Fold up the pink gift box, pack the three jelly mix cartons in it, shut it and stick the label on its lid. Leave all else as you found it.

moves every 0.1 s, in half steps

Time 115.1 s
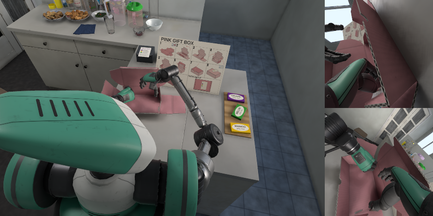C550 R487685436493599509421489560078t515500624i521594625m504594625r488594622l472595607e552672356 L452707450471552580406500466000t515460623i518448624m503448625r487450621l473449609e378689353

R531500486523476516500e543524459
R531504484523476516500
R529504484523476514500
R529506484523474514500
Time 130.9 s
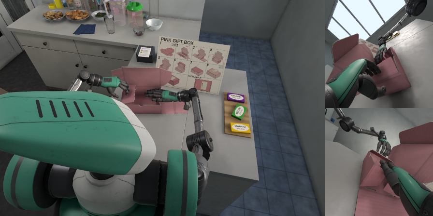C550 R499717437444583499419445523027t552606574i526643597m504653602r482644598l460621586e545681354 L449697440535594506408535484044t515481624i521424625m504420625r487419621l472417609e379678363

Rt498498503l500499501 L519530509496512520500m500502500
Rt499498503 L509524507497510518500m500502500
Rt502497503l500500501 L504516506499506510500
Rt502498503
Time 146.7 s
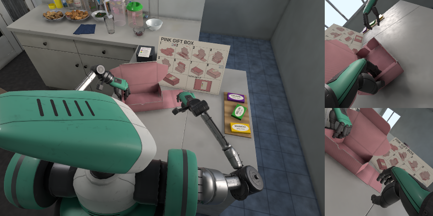C550 R533699422491595530473469591044t515517624i520577625m504576625r487577621l472579609e581679313 L449705443500600500400500495003t518465624i523446626m504447624r488449622l473445609e388670372

R597534535512476503500 L500502500500526500500
R591532533510478503500 L502502500500526502500
R556520520506488502500 L500502500500524502500
R519506507 L500502500498524500500i498522490r500502499
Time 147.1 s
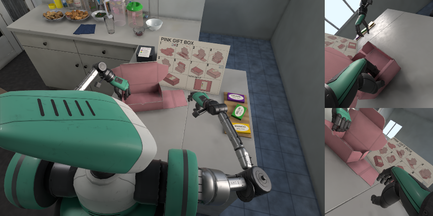C550 R548704427485593534463463585045t515517624i521577625m504576625r487577622l472579609e584674310 L450705443500600500401500514003t518464624i521444626m504448624r488452621l473445609e393667374

L500504498498526500500
L500504498500524500500
L496506500500516496500t498469485m501505498r500502499
L490506501499506490500
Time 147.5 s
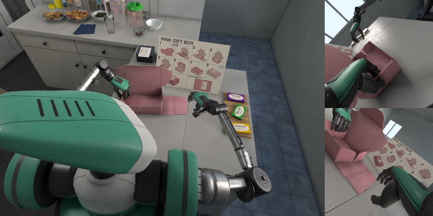C550 R548704427485593534463463585045t515517624i521577625m504576625r487577622l472579609e584674310 L450705443503600500404503528003t519464624i523444626m504448625r488452621l473445609e398664376

L488508501499500486500
L488510501499500486500
L488510501499500488500t497469486r501504498
L488512501499500488500
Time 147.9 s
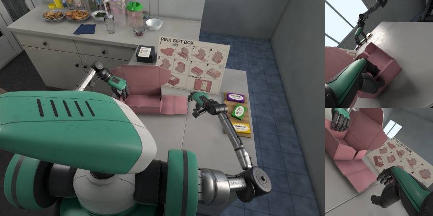C550 R548704427485593534463463585045t515517624i521577625m504576625r487577622l472579609e584674310 L448705443513599500405513528003t518464624i523444626m505447625r488451621l473445609e396666375

hold
hold
hold
Lt496470485
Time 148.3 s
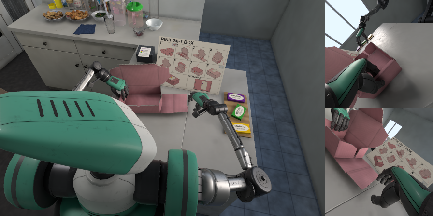C550 R547704427485593534463463585045t515517624i521577625m504576625r487577622l472579609e584674310 L448705443516599499405515528003t518464624i523444626m505447625r488451621l473445609e396666375

hold
hold
R498500504
hold
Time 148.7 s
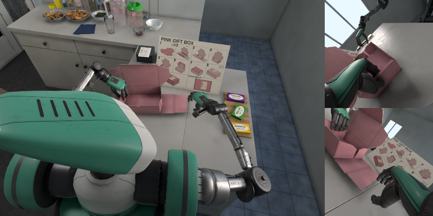C550 R547704427485593534463463585045t515517624i521577625m504576625r487577622l472579609e584674310 L448705443516599499405515528003t518464624i523444626m505447625r488451621l473445609e396666375

Lt495470486i496523489m500505497r501505498
R500500500
hold
R494510504502498500500
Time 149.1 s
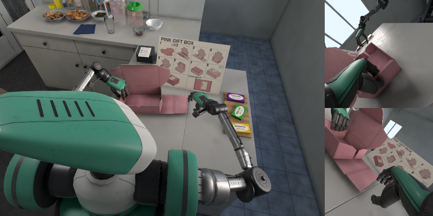C550 R547704427485593534463463585045t515517624i521577625m504576625r487577622l472579609e584674310 L448705443516599499405515529003t517463624i521444626m505447625r488451621l473445609e396666375

R483530511504496502500
R475542516504496502500 Lt495471487r501506497
R471538516504498502500
R469526510506498504500
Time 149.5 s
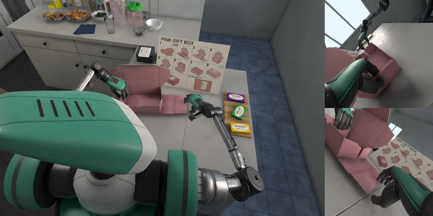C550 R542712430482591537461459583045t515517624i521577625m504576625r487577622l472579609e581679312 L448705443515599499405515529003t517463624i521444626m505447625r488451621l473445609e396666375

R462512505508498503500
R466494503508498503500
R478476504508498503500
R484458505506492504500t501501500 L496512502
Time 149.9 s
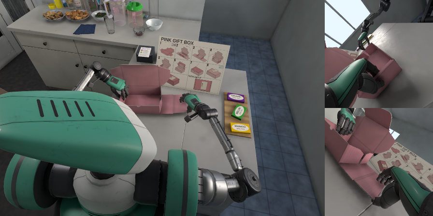C550 R536709431479588542461453579047t513515624i521577625m504576625r487577622l472579609e579682312 L448705443515599499405515528003t517464624i521444626m505447625r488451621l473445609e396666375

R481442507502486502500
R469430510498482498500t503503500 Lt494471486m500505498r501507496
R455426511494478496500
R443430512492474497500t503504500 L502512502498498504500
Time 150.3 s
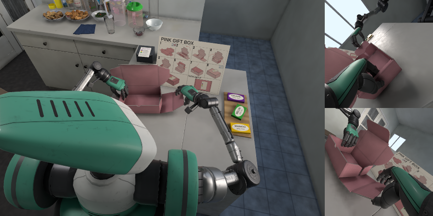C550 R529694432475590537449456573047t514515624i521577625m504576625r487577622l472579609e580679318 L447706443515599499405515528003t516464624i521444626m505447625r487452621l473445609e396666375

R435438515492470495500 L506512502499498512500
R427448515492468495500 L510512501501500520500
R421456514494466496500t501503500 L514512501502500522500
R417468512496466496500 L512510501501500516500t494470486m500503499
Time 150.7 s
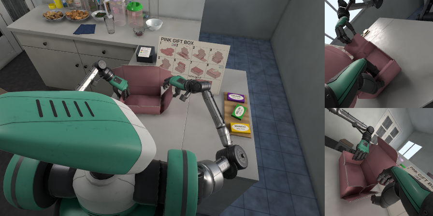C550 R512683434471592525430461560045t516517624i521577625m504576625r487577622l472579609e573677334 L449706443502600500404502528003t516465624i521445626m505448625r488452620l473445609e398664376

R415480510498466496500 L508508501501500508500
R414492508498464496500
R414504506498464498500t500502501 L502506500
R416518504500466500500
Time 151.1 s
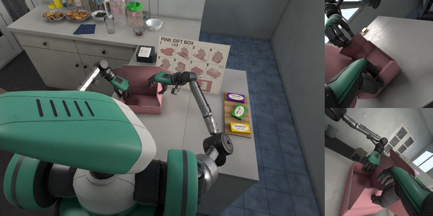C550 R493682435467593515416464540044t516517625i521577625m504576625r487577622l472579609e562676348 L449706443500600500404500528003t516465624i521445626m504448625r488452620l473445609e399664376

R424530502500470502500
R462520501500486502500t500497500i500505500m500505500r500505500l500505500
R526490502500512500500t500497499
R574474500500530500500t500496499
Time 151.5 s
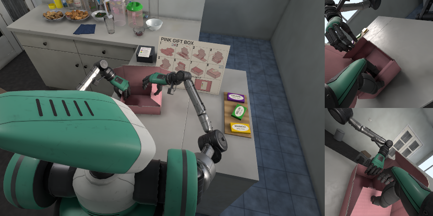C550 R491683435467593515415464537052t515514625i521581625m504581625r487582622l472584609e557676351 L449706443500600500404500528003t516465624i521445626m504448625r488452620l473445609e399664376

R590480497500536502500t500496499i500501500e563496451 Lt493469486
R590490493500534500500
R588492491498530496500
R587490487493524490500
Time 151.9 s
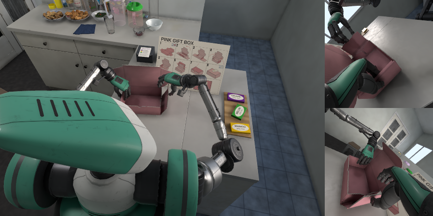C550 R510681434473594521425466557056t515511624i521582625m504581625r487582621l472584609e569675341 L449706443500600500404500528004t515465625i521445626m504448625r488452620l473445609e399664376

R591490483489520487500t500501500
R591496483489522487500
R589506485491528493500
R585518486496530496500
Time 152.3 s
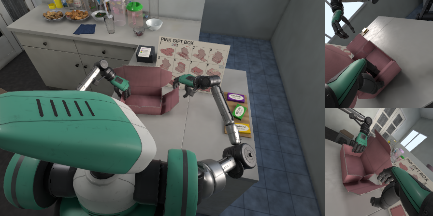C550 R530681430483597519436475572055t515511624i521582625m504581625r487582621l472584609e578670333 L449706443500600500404500528004t515465625i521445626m504448625r488452620l473445609e399664376

R577530488498530498500
R554552492500524500500
R526578498500516500500
R508572499500508498500e504510478
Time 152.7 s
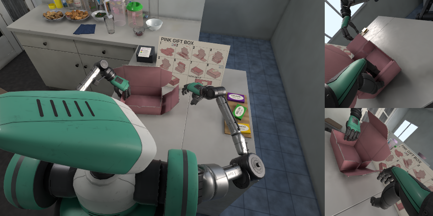C550 R540694429487597520448476582055t515511624i521582625m504581625r487582621l472584609e582671322 L449706443500600500404500528004t515465625i521445626m504448625r488452620l473445609e399664376

R500538500
hold
hold
hold
R478498502500492502500
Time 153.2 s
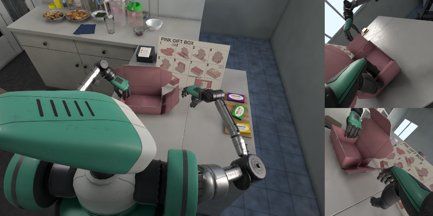C550 R540696429487597521448476582055t515511624i521582625m504581625r487582621l472584609e583672321 L449706443500600500404500528004t515465625i521445626m504448625r488452620l473445609e399664376

R454496503502484502500
R442484506502480502500 Lt493469485m500502499
R440472506502478504500
R440470508504476504500
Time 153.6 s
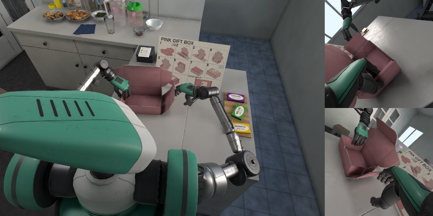C550 R529693430483596520438473574055t515511624i521582625m504581625r487582621l472584609e579674327 L449706443500600500404500528004t515465624i521445626m504448625r488452620l473445609e399664376

R439478511504474504500
R437486513504474506500
R437494513504472506500
R443506514504468506500
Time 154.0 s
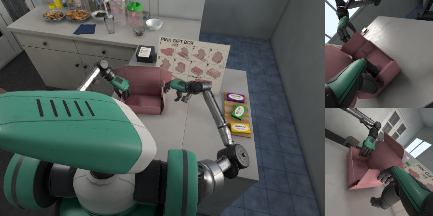C550 R515689432475595519425469559055t515511624i521582625m504581625r487582621l472584609e573676335 L449706443500600500404500528004t515465624i521445626m504447625r488452620l473445609e399664376

R449514516502464504500t500501500r500499500l500499500
R453520518500464502500t500506500i500498500m500499500
R457524515500466500500t501510500i500495500m500498500l500499500
R463532513498474496500t500501500i501500500m500499500r500499500
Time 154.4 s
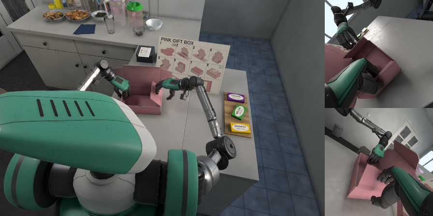C550 R505693435469594513413467537048t515516624i520578625m504581625r487582622l472583609e563677345 L449706443500600500404500528004t515465624i521445626m504447625r488452620l473445609e399664376

R469536508497482492500t500497500i501503500
R480526503497492492500i501505500
Ri500505500
hold
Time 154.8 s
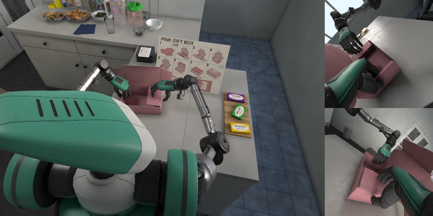C550 R500698436472596509409471530051t515514624i521581625m504580625r487581622l472583609e559677349 L449706443500600500404500528004t515465624i521445626m504447625r488452620l473445609e399664376

R502502502i500500501
R500504502500500498500t500503500i500497500m500498500r500497500l500497500
R498514506497494488500t500505500i500495500m500495500r500495500l500495500
R499524510492488477500r500495500l500495500
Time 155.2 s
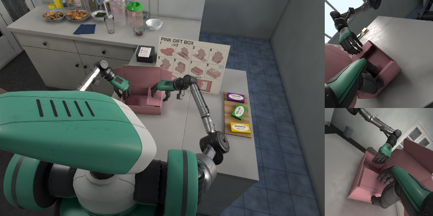C550 R500699436475597508408474528048t515516624i521579625m504579625r487578622l472580609e558676350 L449706443500600500404500528004t515465624i521445626m504447625r488452620l473445609e399664376

R499526510490486471500t500504500i500495500r500495500l500495500 Lt492469485r502507496
R503526508492488471500t500503500i500495500m500496500
R505526510494488474500t500503500i500498500m500500501r500497500l500497500
R503528512496486478500t500505499i500499499r500498500 Lm500501500r501505497
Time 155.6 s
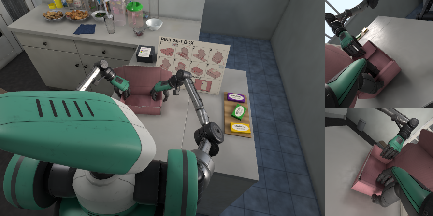C550 R501704437495600501402494519039t515520624i521574625m504575625r487574622l472575609e552670357 L449706443500600500404500528004t515465624i521445626m504447625r489452620l473445609e399664376

R501530512497486486500r500499500
R499532510497488492500i500499500m500499500
R497534508500494494500t500504500i500497500m500497499l500497500
R498532504t500503500 Lm500502499r500504497
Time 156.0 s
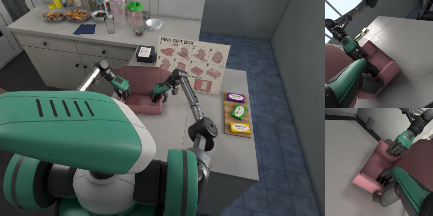C550 R501710439502600500401502511035t515524623i521574625m504575625r487573622l472574609e546668361 L449706443500600500404500528004t515465624i521445626m504447626r489452620l473445609e399664376

R504520502500500502500t500503500i500497500m500497500l500497500
R510506501501500508500t500502500i500497500m500497500l500498500
R510498501501500508500t500502500i500497500r500499500l500498500
R506498500500500506500t500503500i500496500m500497500l500498500
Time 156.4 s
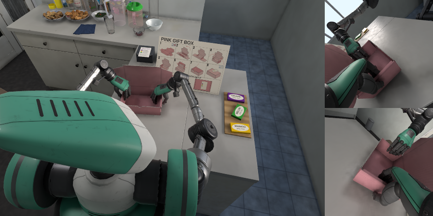C550 R502713439499600500401499511030t516527623i521572625m504573625r487573622l472570609e547670360 L450706443500600500404500528004t514465624i521445626m504447625r488451620l473445609e399664376

R502498500500500506500t500504499i500495499m500496499l500498500
R504500502t500505499i500495499r500499500l500498500
R504500502500500504500t500506499i499494499m500496499r500499500l500498500
R504498500500500506500i499494499m500496500r500498500 Lt494470486i498523489
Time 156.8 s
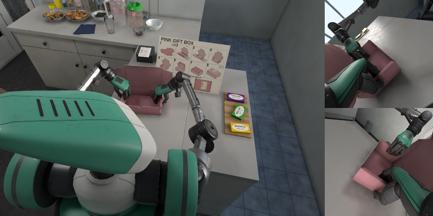C550 R502712439495600500401495511024t516531623i521570625m504571625r487572622l472568609e547670360 L450706443500600500404500528004t514465624i521445626m504447625r488451620l473445609e399664376

R504498500500500506500t500506499i499493499
R504498500502500504500t500507498i500492499m500494499r500498500l501498500
R504498502502500504500t500509497i500491498m500493498
R504498502500500506500t500510497i500490498r500498499l500498500 Li497522490
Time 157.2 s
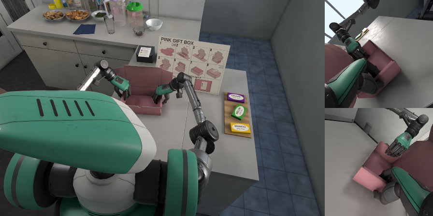C550 R503712439491600501401491510022t516532623i521569625m504570626r487570622l472567609e548671359 L450706443500600500404500528004t514465624i522445626m504447625r488451620l473445609e399664376

R506500502500502506500t501511497i500489498m500493498r500497499
R506500502500502504500t501512496i499488497m500492498
Rt501514496r500498500
Rt501515495i499487496m501491497l500498500
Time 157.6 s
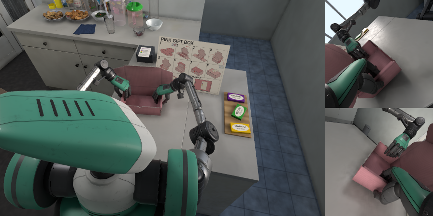C550 R503712439488599501401488510021t516533623i521568625m504569626r487570621l472567609e548672359 L450706443501600500404500528004t514465624i522445626m504447626r488451620l473445609e399664376

R504498500t501516494
hold
Rt501518494i500486496m500491497r500497499l500497499
hold
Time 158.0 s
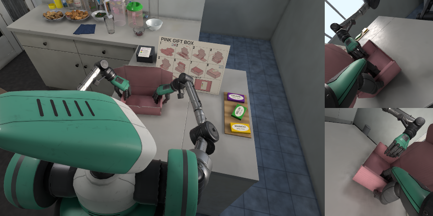C550 R503712439488599501401488510020t516533623i521568625m504569625r487569621l472567610e548672358 L450706443501600500404500528004t514465624i522445626m504447626r488451620l473445609e399664376

Rt501520493i499485496m500490497
Rt501521492i499485496
hold
Rt502522491i500485495m500491497r500498500l500498500 Lt495470486i497523489r501504498
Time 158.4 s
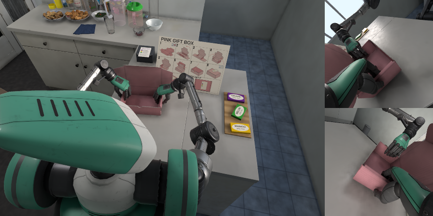C550 R503712439488599501401488511014t516536622i521564625m504565625r487567621l472565609e548672358 L450706443500600500404500528004t514465624i522445626m504447626r488451620l473445609e399664376

hold
Rt502524490i499485495r500498500l500498500
hold
Rt502523490i499487496m500493498r501498500l500497500
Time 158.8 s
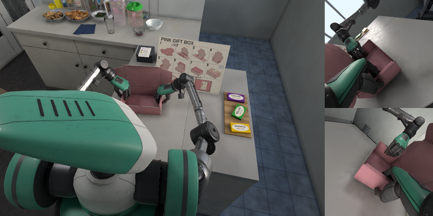C550 R504712439489599501401488511004t516540622i521559624m504560623r487565621l472564609e549672358 L450706443500600500404500528004t514465624i521445626m504447625r489451620l473445609e399664376

Rt502521490i499488496m500494498l500499500 Lr500503499
R496498502500500502500r500498500l501499500
R498496502500500506500t502522490i499487496m501493498r500498500l501498500
R498494500501500508500
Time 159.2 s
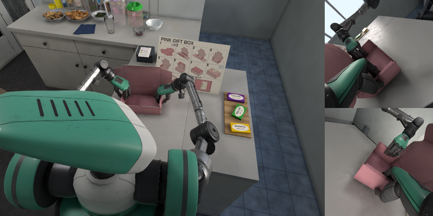C550 R504712439487599501401487511004t516540622i520559624m504560624r488563621l472563609e549672358 L449706443500600500404500528004t514465624i521445626m504447625r488451620l473445609e399664376

R498496500t502523490i500487495r500498500l500498500
Ri500487495m500493497
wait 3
Rr500498499l500497499
Lt496470486i498523488r501504498
hold
hold
Lt497484495i500512496m500501500r500502499
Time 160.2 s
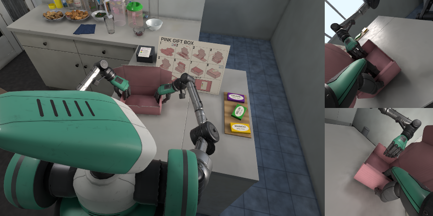C550 R504711439485599501402485511004t516540622i521558625m504560624r488561621l472563609e549672358 L449706443500600500404500528004t514465624i520445626m504447625r489451620l473445609e398664376

Lt501500500i501500500m500499500r499500500
Lt500501500i501499500r500499500l500499500
Lt500501500i500498500m500498500r500498500l500498500
Lt499501499i500498500m500497500r500497500l500497500
R500498500m501492496l501498500 Lt500501499i500497500m500497500r500496500l500496500
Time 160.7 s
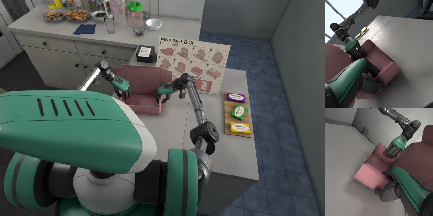C550 R503712439485599501402485511004t516540622i521558625m504560624r488561621l472563609e549672358 L449706443500600500404500528010t515469625i521443626m504445625r488449620l473444609e399664376

Lt500506499i500491500m500490500r500488501l500493500
Lt501510500i500489500m500488500r500485501l499488500
Lt501508500r499487501l499489500
L500500500t500502500i500496499
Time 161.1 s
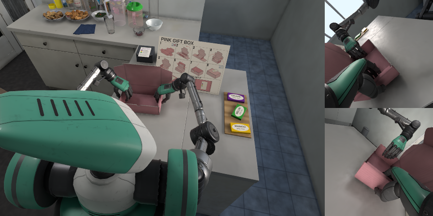C550 R503711439485599501402485511003t516541622i521559625m505559624r488561620l472562609e549672358 L450706443500600500404500528029t515477624i521433626m504433625r488435621l472432609e399664376

Lt500498500r499497501
Lt500497500
hold
Rt500522490m500491496r500499500l500498499
hold
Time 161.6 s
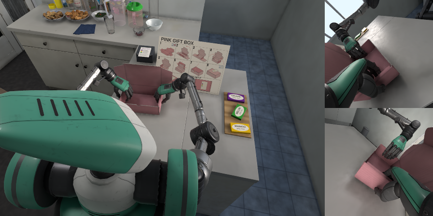C550 R504711439485599501402485511003t516541622i521559625m505559624r488561620l472561609e549672358 L450707443500600500404500528028t515475624i521432625m504432625r487431622l472430609e399664376

hold
L500494498500492500500t500506500i500494500m500494500r500494500l500494500
L500484496500476500500t500507500i500493500m500493500r500493500l500493500e463508489
L498478494500466500500
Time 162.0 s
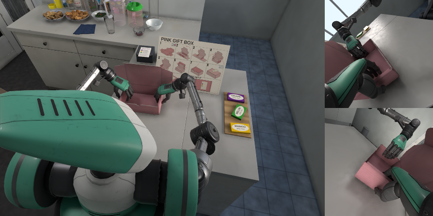C550 R504712439485599501402485511003t516541622i521559625m504559624r488560621l472561609e549672358 L450705443500600500402500520037t515479624i521427625m504427625r487427622l472425609e395665375

L497474492500464500500
L499474490500464498500
L499474492500462498500
L498476494500462500500
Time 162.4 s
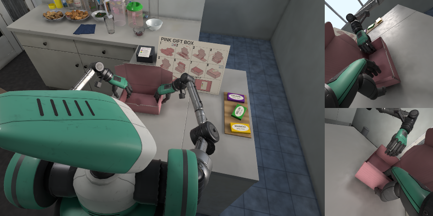C550 R504711439485599501402485511003t516541622i521559625m504559624r488560621l472561609e549672358 L449700441500600500400500493042t515482624i521425625m504425625r487425622l472423609e386668372

L498474494500464500500
L501476490502464500500t500505500i500495500m500494500r500494500l501496500
L505478486502464498500t500509500i500491500m500491500r500491500l501493501
L511482481504464498500
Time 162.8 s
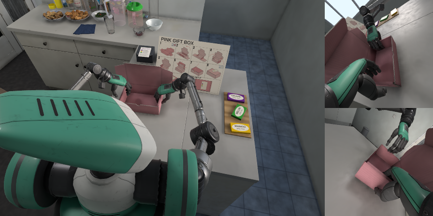C550 R504711439485599501402485511003t516541622i521559625m504559624r488560621l472561609e549672358 L449694439500600501406501466050t515486624i521420625m504420626r487420622l473419609e380669368

Rt500521490i499485494r500498500l501500500 L518486473506464498500
L522488468508464495500l499497500
L524490466510464495500
L523488464510464495500
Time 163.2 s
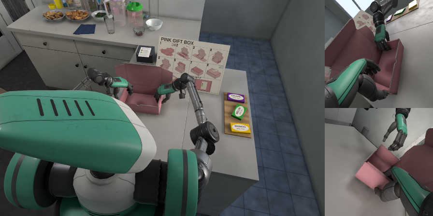C550 R504711439485599501402485511003t516541622i520559625m504559624r488560621l473561609e549672358 L454692433502600507419505442059t515490624i521416625m504416625r487416622l472413610e374672364

L526488466510464495500
L524488466508464495500e496504494
Rt499521490m500491495r500498499l499500500 L524488466508466495500
L526488466508466495500
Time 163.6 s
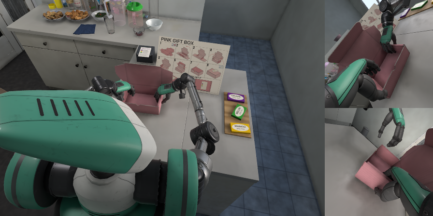C550 R504711439485599501402485511003t516541622i520559625m504559624r487560621l473561609e549672358 L459689426503599514437512423059t515491624i521416625m504416625r487416622l472413610e373673362

L528490468508466495500
L536490469508468495500
L552492472508474493500
L571498479508482493500
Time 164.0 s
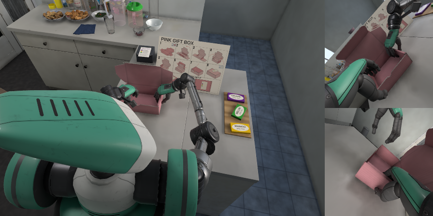C550 R504711439485599501402485511003t516541622i520559625m503559624r487559621l472561609e549672358 L467687420503598520457520412059t515491624i521416625m504416625r487416622l472413610e380677364

L585502484506488496500
L593504485506490496500
L597504485506492494500e584504520
Rt499520491l501499500 L588514493506494494500e571504513
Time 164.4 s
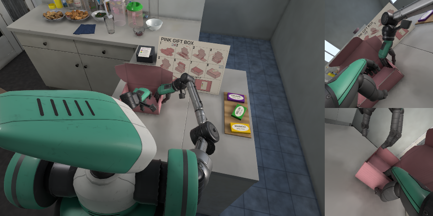C550 R504711439485599501402485511003t516541622i520559625m503559624r487559621l472561609e549672358 L487688417505597524465525410059t515491624i521416625m504416625r487416622l472413610e397679369

L565532511504496496500e550508504
L537534517
L515516511502500498500
L502504502
